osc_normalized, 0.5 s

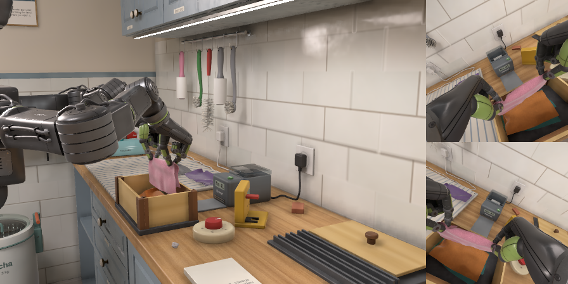R 444 -267 163, -1 26 -96, 99 -15 -5, 0, tips 16 41 123, 16 55 124, 7 45 63, -11 43 56, -22 42 51. L 456 -131 155, -9 -24 -97, -99 15 5, 0, tips 15 -39 124, 16 -54 125, 7 -45 63, -10 -43 56, -22 -42 51. Base. Camera -85 -1236 406, 56 81 -17, 82 -57 -1

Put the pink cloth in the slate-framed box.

[-0.021, 0.011, -0.058, 0.003, 0.023, 0.000, 1.00, 0.000, 0.000, 0.000, 0.000, 0.000, 0.000, 0.000, 0.000, 0.000, 0.000, 0.000, 0.000, 0.000, 0.000, 0.000, 0.022, 0.004, -0.042, 0.012, 0.012, 0.000, 1.00, 0.000, 0.000, 0.000, 0.000, 0.000, 0.000, 0.000, 0.000, 0.000, 0.000, 0.000, 0.000, 0.000, 0.000, 0.000, 0.000, 0.000, 0.000]
